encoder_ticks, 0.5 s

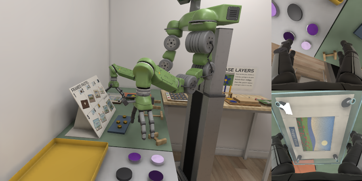R joints 27 11 33 59 135 129 124, 510 -415 31, 1 1 -100, 95 -31 0, 126, tips 18 -92 134, 18 91 135, -18 92 135, -18 -92 135. L joints 31 -25 83 57 62 -150 131, 411 393 139, 0 0 -100, 17 -98 0, 126, tips 18 74 147, 18 -74 147, -18 -74 147, -18 74 147. Torso joints 727. Base. Camera 549 1036 478, -16 -95 -26, -99 15 4
2359,2175,2420,2717,3581,3513,3464,126,18,-92,134,18,91,135,-18,92,135,-18,-92,135,2397,1758,2988,2694,2755,337,3543,126,18,74,147,18,-74,147,-18,-74,147,-18,74,147,727,0,0,2048

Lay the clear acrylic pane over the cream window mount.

2360,2179,2404,2714,3594,3492,3476,126,18,-86,138,18,79,142,-18,84,139,-18,-78,142,2396,1759,2988,2693,2755,337,3544,126,18,74,147,18,-74,147,-18,-74,147,-18,74,147,727,0,0,2048
